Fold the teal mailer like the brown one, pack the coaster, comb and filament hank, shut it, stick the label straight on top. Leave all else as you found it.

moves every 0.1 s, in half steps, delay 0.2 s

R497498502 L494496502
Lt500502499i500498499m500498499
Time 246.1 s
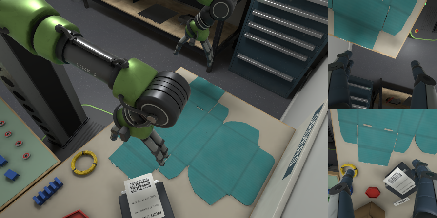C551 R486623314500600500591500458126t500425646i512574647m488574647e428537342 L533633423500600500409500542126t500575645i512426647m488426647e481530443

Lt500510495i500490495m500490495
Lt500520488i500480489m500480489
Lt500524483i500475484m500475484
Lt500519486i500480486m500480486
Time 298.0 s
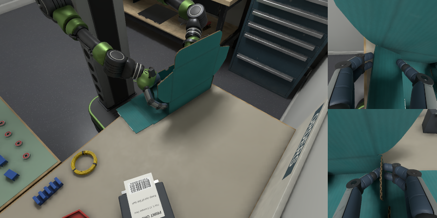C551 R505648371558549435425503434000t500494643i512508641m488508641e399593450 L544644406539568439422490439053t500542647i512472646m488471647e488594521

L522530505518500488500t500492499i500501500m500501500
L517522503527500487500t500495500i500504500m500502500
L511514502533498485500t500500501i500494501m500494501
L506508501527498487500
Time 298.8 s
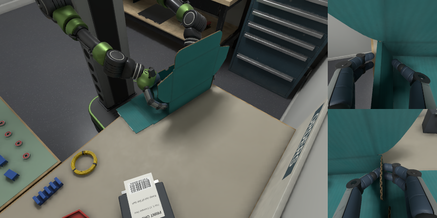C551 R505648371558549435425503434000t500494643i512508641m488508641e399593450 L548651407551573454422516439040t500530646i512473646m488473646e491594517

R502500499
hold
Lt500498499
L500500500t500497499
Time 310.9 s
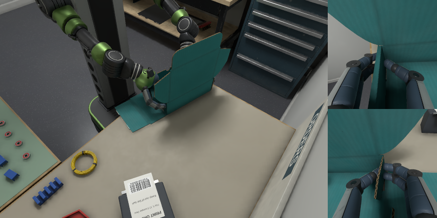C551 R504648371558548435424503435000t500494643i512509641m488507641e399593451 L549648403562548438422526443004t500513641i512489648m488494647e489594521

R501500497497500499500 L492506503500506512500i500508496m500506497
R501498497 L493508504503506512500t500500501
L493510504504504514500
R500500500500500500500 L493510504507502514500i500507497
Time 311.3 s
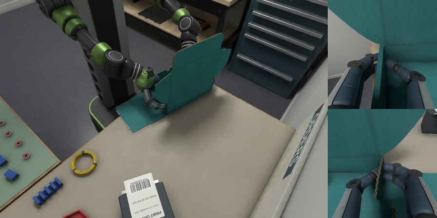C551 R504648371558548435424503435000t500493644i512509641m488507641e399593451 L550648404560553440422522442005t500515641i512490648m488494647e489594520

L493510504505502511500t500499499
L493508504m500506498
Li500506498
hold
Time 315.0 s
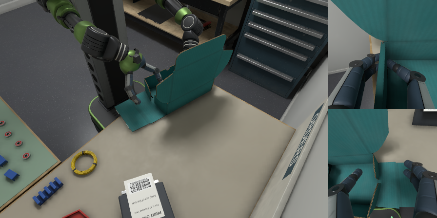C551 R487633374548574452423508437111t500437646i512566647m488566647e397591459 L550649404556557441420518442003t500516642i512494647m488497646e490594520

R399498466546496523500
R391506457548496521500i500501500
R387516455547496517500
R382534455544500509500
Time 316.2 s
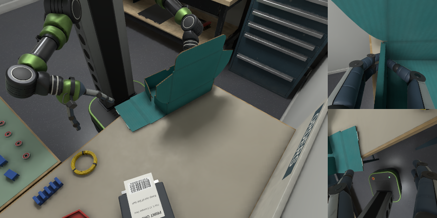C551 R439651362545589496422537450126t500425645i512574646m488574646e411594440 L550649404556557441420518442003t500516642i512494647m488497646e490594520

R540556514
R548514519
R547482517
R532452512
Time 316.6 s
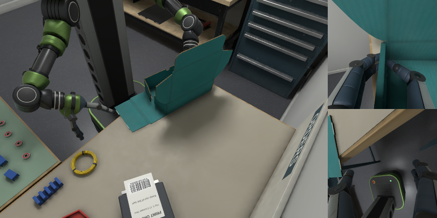C551 R440667363549587495423541452126t500425645i512574646m488574646e411594437 L550649404556557441421518442003t500516642i512494647m488497646e490594520

R520438508
R510448505
hold
R504488502
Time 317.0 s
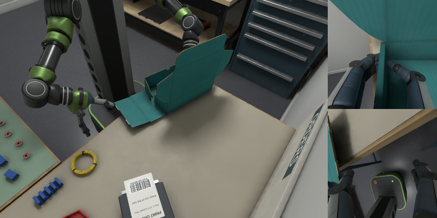C551 R445662364549587495422540452126t500425646i512574646m488574646e411594441 L550649404556557440420518442003t500516642i512494647m488497646e490594520

hold
hold
hold
R522478505496500501500t500508500i500491500m500491500
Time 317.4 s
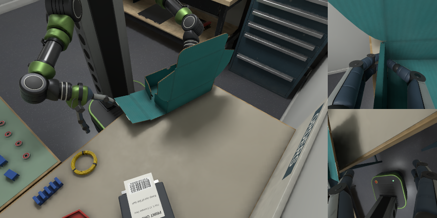C551 R446658365549587495422540452126t500425646i512574646m488574646e411594442 L550649404556557440420518443003t500516642i512493647m488497646e490594519

R544454509489500502500t500512500i500488500m500488500
R561436513485500503500t500511500i500488500m500488500
R566430514483500504500t500510499i500489499m500489499
R568430513482500502500t500510499i500489500m500488500
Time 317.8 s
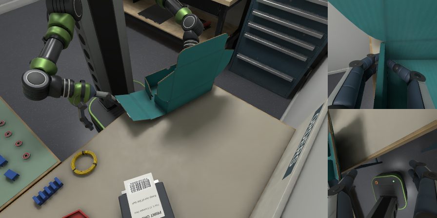C551 R451652366548587491422538450109t500437646i512563647m488563647e411594446 L550649404556557440420518442003t500516642i512493647m488497646e490594520

R568432513482500502500t500510499i500489500m500488500
R568434513482500502500t500511499i500488500m500487500
R571436513482500502500t500512500i500488500m500488500
R575442516480502499500t500512500i500488500m500488500
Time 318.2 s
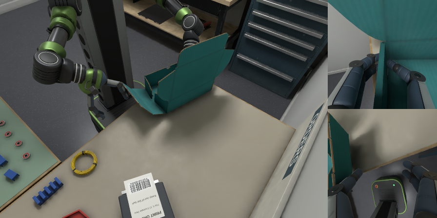C551 R461642367546587483422531447084t500449645i512550647m488549647e409593453 L550649404556557440420518443003t500516642i512493647m488497646e490594519

R579450518478504495500t500513500i500488500m500488500
R584462522476506492500t500512500i500488500m500488500
R586470525477506491500t500511500i500488500m500489500
R588480528477506491500t500507499i500494499m500495499
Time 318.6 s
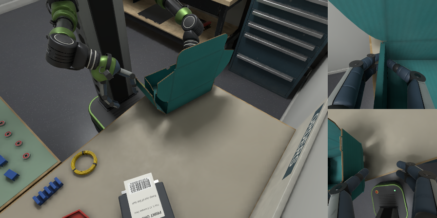C551 R473633370547584472421526444054t500464645i512536647m488535647e405592457 L550649404556557440420518442003t500516642i512494647m488497646e490594519

R587486531477504491500t500516495i500487497m500487497
R585496531480504492500t500525491i500481495m500480495
R581502528482504490500t500519494i500484496m500484496
R576512524485504488500t500488504i500506502m500506502
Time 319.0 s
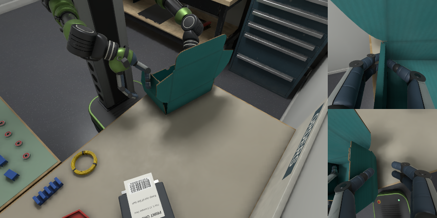C551 R485630373549578462420523444032t500477643i512526645m488525645e401592458 L550649404556557440420518442003t500516642i512494647m488497646e490594519

R570522519490504485500t500477508i500512504m500513504
R563538512495504482500t500474508
R553552508498504482500t500480504
R543560503491502497500t500485502
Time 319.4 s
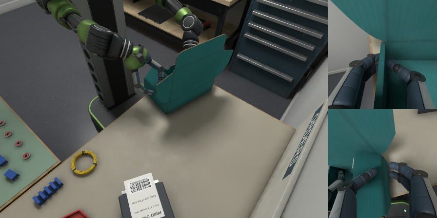C551 R498632377554571455421525444035t500474645i512526646m488526646e396592456 L550649404556557440420518442003t500516642i512494647m488497646e490594519

R533558500482502512500
R524552494473500525500t500498499i500499500m500499500
R518548491472500530500t500514497i500493498m500491498
R507542486475500528500t500526493i500485496m500482496
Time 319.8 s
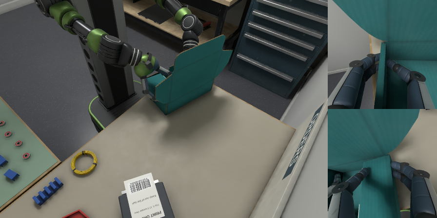C551 R504641377552568449420519444053t500460647i512528647m488531647e397592452 L550649404556557441421518442003t500516642i512494647m488497646e490594520

R499540484482500524500t500534489i500478493m500475493
R493540483489500519500t500524492i500479494
R492538484494500520500t500511497i500485496m500484496
R495528489495500529500t500497502i500493499m500493499
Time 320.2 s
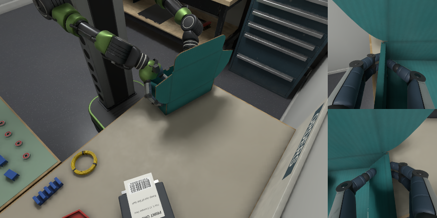C551 R504646375543568441418502443022t500482641i512521644m488522645e398593449 L550649404557557441421518442003t500516642i512494647m488497646e490594519

R497524492496502538500t500495503i500498501m500498501
R497522492498502533500t500495503i500501501m500501501
Rt500496502i500502502m500504502
Rt500497501i500502501m500505501
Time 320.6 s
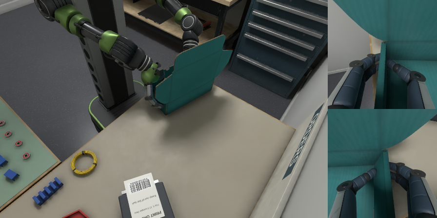C551 R503650373532572438419486443022t500478643i512518645m488517645e402594446 L550649404557557441421518442003t500516642i512494647m488497646e490594519

Rt500497501i500502501m500504501
Rt500496502i500508501m500508501
Rt500496502i500508501m500507501
Rt500497501
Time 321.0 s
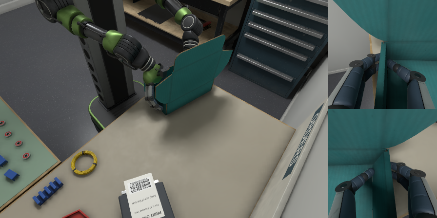C551 R503651373529573438419484443032t500473645i512521646m488522646e402594445 L550649404556557441421518442003t500516642i512494647m488497646e490594520

Rt500499500i500495500m500495500
Rt500501500i500495500m500495500
Ri500495500m500495500
Rt500501500i500495500m500495500
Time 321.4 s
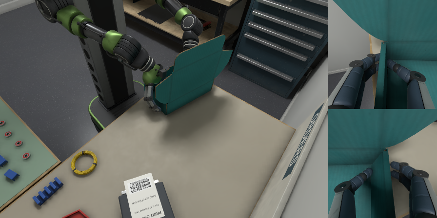C551 R502651373529573438419483443036t500469646i512523647m488523647e402594445 L550649404556557441421518442003t500516642i512494647m488497646e490594520

Ri500495500m500495500
Ri500495500m500495500
Ri500495500m500495500
Ri500495500m500495500
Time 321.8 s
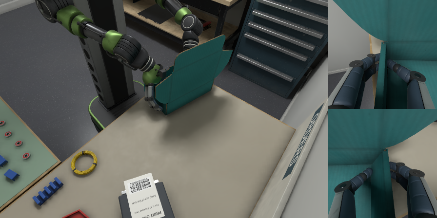C551 R502651373529573438419483443031t500469646i512518647m488518647e402594445 L550649404556557441421518442003t500516642i512494647m488497646e490594520

Ri500495500m500495500
Ri500495500m500495500
Ri500499500m500495500
Rm500495500
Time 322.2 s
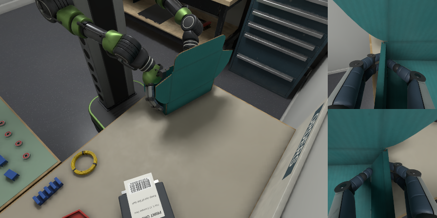C551 R502651373529573438419483443027t500469646i512514647m488512647e402594445 L550649404556557441421518442003t500516642i512494647m488497646e490594520

Rt500502499i500497499m500499499
Rt500510497i500491497m500494497
Rt500519494i500485494m500488494
Rt500523492i500482492m500484492
Rt500521493i500482492
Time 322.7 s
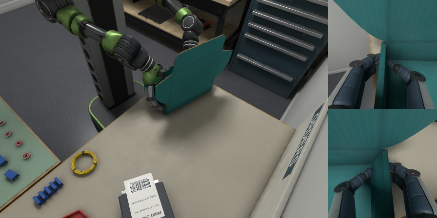C551 R502651373528573438419483443023t500472645i512513647m488510646e402594445 L550649404556557441420518442003t500516642i512494647m488497646e490594520

Rt500519494i500482492m500484493
Rt500516495i500482492
Rt500513496i500482492
Rt500510496m500486493
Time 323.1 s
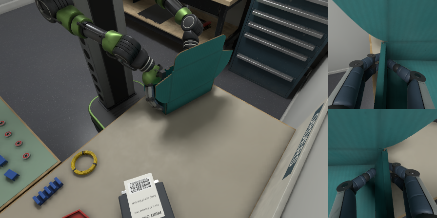C551 R502651372528573438419483444012t500480643i512510646m488508645e402594445 L550649404556557440420518442003t500516642i512494647m488497646e490594520

Rt500509497
hold
hold
hold
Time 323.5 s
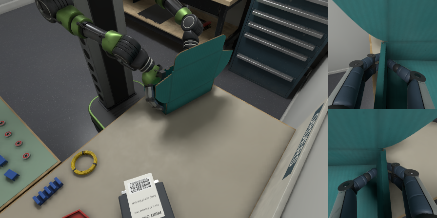C551 R502651372528573438419483444009t500481643i512509645m488506645e402594445 L550649404556557440420518442003t500516642i512494647m488497646e490594520

R504500502497498499500t500511496i500483492m500485493
R501500502493498497500t500512495i500482491m500484492
R497500499492498496500t500515494i500479490m500481491
R497500499491500494500t500513495i500479490
R496500498490500495500i500480491
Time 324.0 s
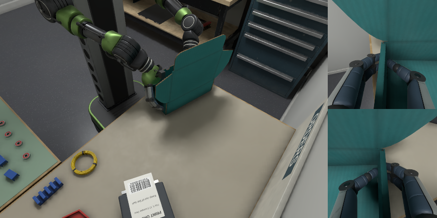C551 R501651372529571436419482444004t500484642i512506645m488504644e402594446 L550649404556557440420518442003t500516642i512494647m488497646e489594520

R496500498490500495500t500513495i500481491m500484493
R496500498t500514495m500485493
Rt500513496i500484492m500488495
Rt500509497i500488494m500492496
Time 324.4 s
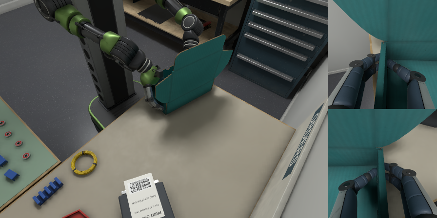C551 R501651371531567433419482444004t500482643i512504645m488501644e400593447 L550649404556557440420518442003t500516642i512494647m488497646e490594520

Rt500511497m500492496
Rt500513495i500486492m500490495
Rt500516494i500484491m500488494
R501500497496500498500t500517493m500488493
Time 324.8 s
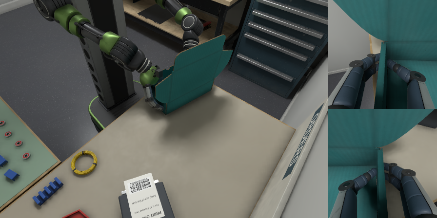C551 R501651371531567432419482444004t500481643i512504645m488501644e400593447 L550649404556557440420518442003t500516642i512494647m488497646e490594520

R502500499491498494500t500519493i500482490m500486493
R501500497490498492500
R499504498490498492500
R499506498488498493500t500513496i500485493m500490496
R499510498488498493500t500514495i500485492m500490495
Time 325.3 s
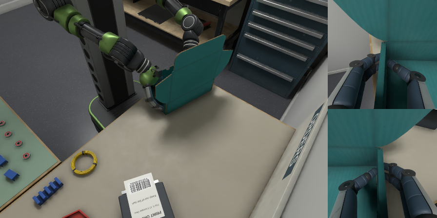C551 R501651371533564431419482444004t500482643i512504645m488501644e399593448 L550649404556557440420518442003t500516642i512494647m488497646e490594520

R501514497488498493500t500516494i500483491m500488494
R501516497487496492500t500519492i500482489m500487493
R500518500486496490500
R500520500t500520491i500484491m500486493
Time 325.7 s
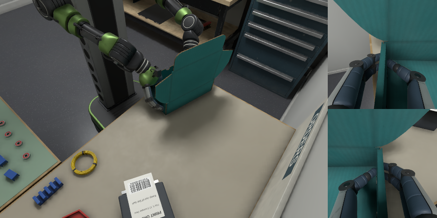C551 R501651371534563430419482445004t500481644i512504646m488501644e399593448 L550649404556557440420518442003t500516642i512494647m488497646e490594519

R500522500483496489500
hold
hold
hold
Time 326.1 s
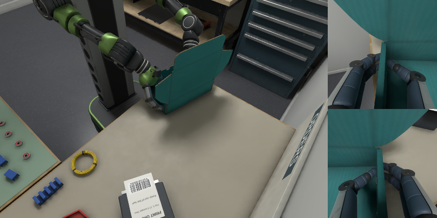C551 R501651371534562430419482444004t500481644i512503646m488500644e399593448 L550649405556557440420518442003t500517642i512494647m488497646e490594519

hold
R503512501496500491500 L498510501
R503504498498500497500 L500504500496502498500
R516500495498498497500 L507500500496500498500
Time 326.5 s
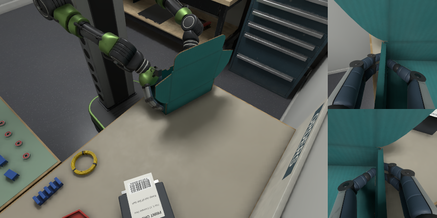C551 R500651371534561429421478443004t500480644i512503645m488499644e399593448 L550649405556557440421518442003t500517642i512494647m488497646e490594519

R528498489490490499500 L517498501496498498500
R545498485492488498500 L529498500495494496500
R554498484493488497500 L539498501496492498500
R561500484496488498500 L544500502496490498500
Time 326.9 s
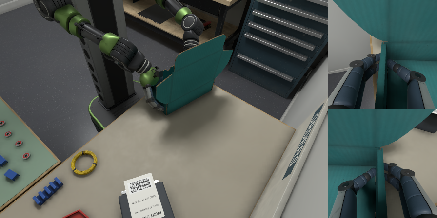C551 R502651370534563430421478442004t500480643i512503645m488499644e401594446 L551649404557557441421518441003t500517642i512494647m488497646e490594519

R561500484496488498500 L546500501497490499500
R563500483496488498500 L549500501497490499500
R558500483496488498500t500518493i500485492m500488493 L546500501499490498500
R543500489t500520492i500483491m500486492 L533500502
